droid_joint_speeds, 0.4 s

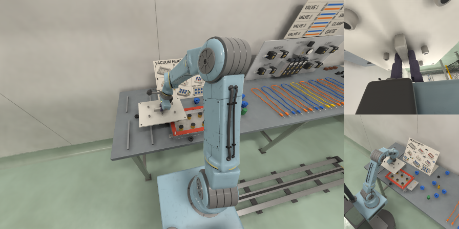R joints 7 27 20 109 3 50 75, 524 129 120, 0 35 -94, -100 0 0, 13. Torso joints 499. Base. Camera 17 169 624, 65 -14 -75, -21 -98 0

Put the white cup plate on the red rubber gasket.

[0.49, -0.16, 0.07, 0.24, 0.00, 0.08, -0.43, 1.00, 0.002, 0.000, 0.000, 0.000]
